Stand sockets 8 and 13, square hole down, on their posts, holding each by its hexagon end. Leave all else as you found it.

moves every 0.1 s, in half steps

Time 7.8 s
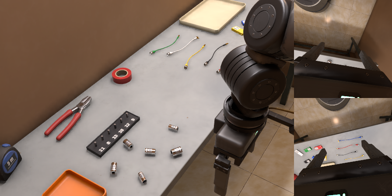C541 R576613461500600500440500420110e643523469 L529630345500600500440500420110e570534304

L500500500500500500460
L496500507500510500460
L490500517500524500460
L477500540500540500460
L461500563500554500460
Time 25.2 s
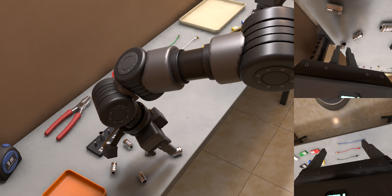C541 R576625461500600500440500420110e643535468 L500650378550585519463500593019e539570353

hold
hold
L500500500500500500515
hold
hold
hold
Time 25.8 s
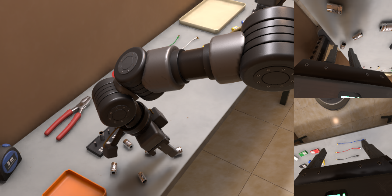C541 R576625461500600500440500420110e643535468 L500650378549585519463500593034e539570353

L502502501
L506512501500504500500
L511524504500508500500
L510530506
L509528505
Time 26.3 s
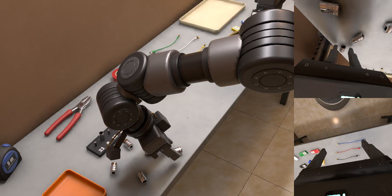C541 R576625461500600500440500420110e643535468 L502654379550585517467500594034e538571354

L504520500
L503512499
hold
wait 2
L500504500500500500466
hold
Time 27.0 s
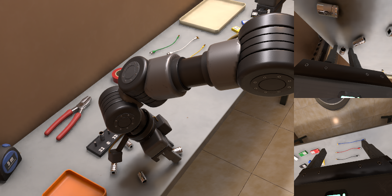C541 R576625461500600500440500420110e643535468 L502656379550585518467500594034e538572353

hold
hold
hold
hold
L499492502502500501500
L494474503502500504500
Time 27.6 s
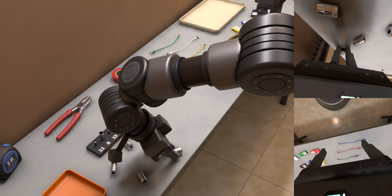C541 R576625461500600500440500420110e643535469 L502656379550585518467500594017e538572353

L484458507504500514500
L477452512507500527500
L470456515509498537500
L463464516508498542500
L458472517506500545500
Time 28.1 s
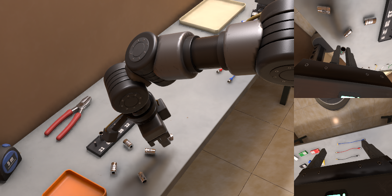C541 R576625461500600500440500420110e643535468 L496646382528593523468486594017e543561345

L458478517504500546500
L459480520504500546500
L460484518502500545500
L457486519499500546500
L457490519496500544500e505492487
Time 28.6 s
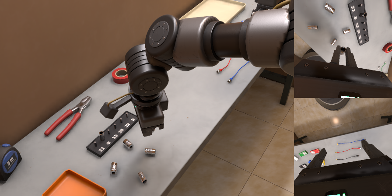C541 R576625461500600500440500420110e643535468 L485642386490596525476473593017e548555337

L457492519493500544500e498504487
L458494517491498543500e493512492
L458496517488498544500e492514502
L458496517484498544500e488514516
L460498518482498543500e486518524
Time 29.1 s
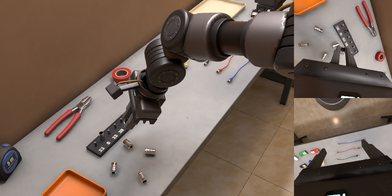C541 R576625461500600500440500420110e643535469 L474640391454587516486475596017e546557337

L461500519481498542500e482524531
L462502518479496541500e482524543
L463504516477496540500e480528551
L467508513476496537500e478536554
L470512513475494536500e480540560
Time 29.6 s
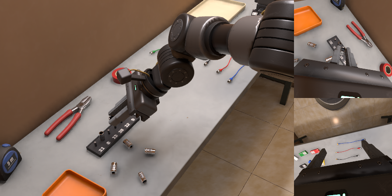C541 R576625461500600500440500420110e643535468 L464641395427568500490489599017e541564348

L476514509478494534500e484538560
L484514507483496525500e487534546
L494510503490498513500e492522526
Le496512511
L500500500
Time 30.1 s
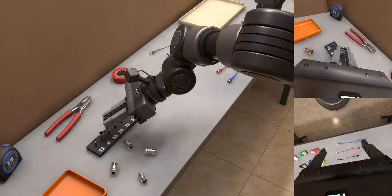C541 R576625461500600500440500420110e643535468 L461644397416553490488500599017e538571357

hold
hold
L500502500
L502508501
L502512501
L502512501
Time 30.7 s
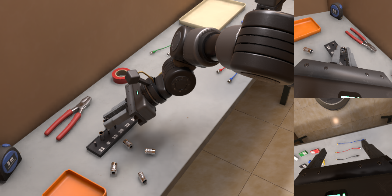C541 R576625461500600500440500420110e643535469 L461645397416553490488500599017e538572358

L500510500
L500508500
L500508500
L502508501
L502508501
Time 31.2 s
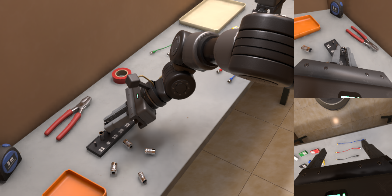C541 R576625461500600500440500420110e643535469 L461648397416553490488500599017e538573358

L500510500
L500510500
L500510500
L502508501e497508501
L500506500e496510500
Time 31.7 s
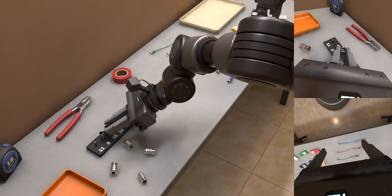C541 R576625461500600500440500420110e643535469 L461651397416553490488500599017e537575359

L500504500e496508502
Le499502502
hold
hold
L500504500500500500533
hold
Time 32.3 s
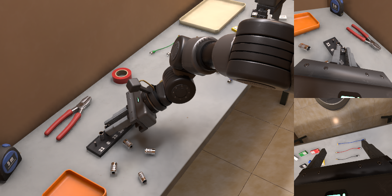C541 R576625461500600500440500420110e643535469 L461651397416552490488500599017e537575359

hold
hold
hold
L503498499
L503494499
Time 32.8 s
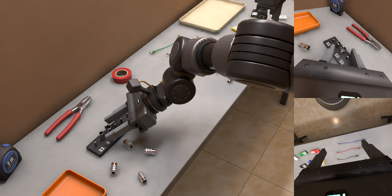C541 R576625461500600500440500420110e643535469 L461651397416553490488500599050e537575359

L500482500
L502464501
L509442501
L520428502
L529424503e519454488
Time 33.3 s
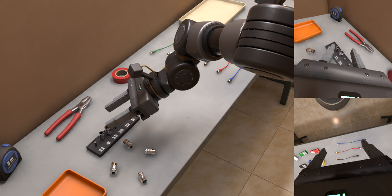C541 R576625461500600500440500420110e643535469 L463639397416553490488500599050e539569357

L536432505e518460489
L532446505e514470492
L525462505e511478497
L512480503e504490500
L504494500
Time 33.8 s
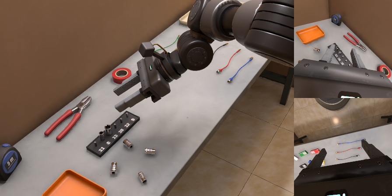C541 R576625461500600500440500420110e643535469 L470628398416553490488500599050e542561355

hold
hold
hold
hold
hold
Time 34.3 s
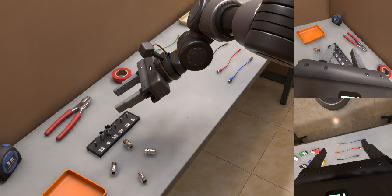C541 R576625461500600500440500420110e643535469 L469629398416553490488500599050e542562355

hold
hold
hold
hold
hold
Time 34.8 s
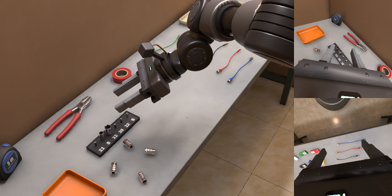C541 R576625461500600500440500420110e643535469 L469629398416553490488500599050e542562355

done
